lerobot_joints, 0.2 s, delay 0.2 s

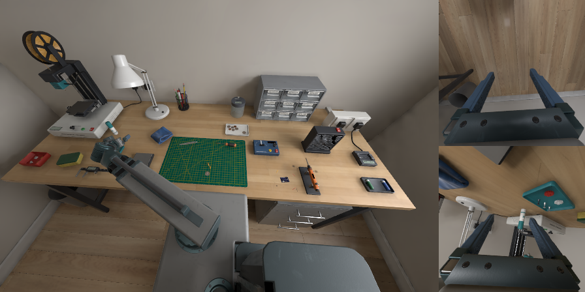R joints 28 20 20 -39 -46 41, 532 -552 95, 39 -73 -56, 83 54 -13, 80. L joints 0 162 180 0 -90 0, 794 170 -10, 0 0 -100, 0 100 0, 80. Torso joints 519. Camera -33 -76 684, 4 -63 -78, -100 -7 0
{"right_j1.pos": 28.2, "right_j2.pos": 19.7, "right_j3.pos": 19.7, "right_j4.pos": -39.4, "right_j5.pos": -46.1, "right_j6.pos": 41.1, "right_grip.pos": 99, "left_j1.pos": 0.0, "left_j2.pos": 162.4, "left_j3.pos": 180.4, "left_j4.pos": 0.0, "left_j5.pos": -90.0, "left_j6.pos": 0.0, "left_grip.pos": 100, "t1.pos": 519.3}

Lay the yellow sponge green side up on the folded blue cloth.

{"right_j1.pos": 26.9, "right_j2.pos": 43.0, "right_j3.pos": 43.0, "right_j4.pos": -16.8, "right_j5.pos": -36.7, "right_j6.pos": 5.9, "right_grip.pos": 99, "left_j1.pos": 0.0, "left_j2.pos": 162.4, "left_j3.pos": 180.5, "left_j4.pos": 0.0, "left_j5.pos": -90.0, "left_j6.pos": 0.0, "left_grip.pos": 100, "t1.pos": 519.3}
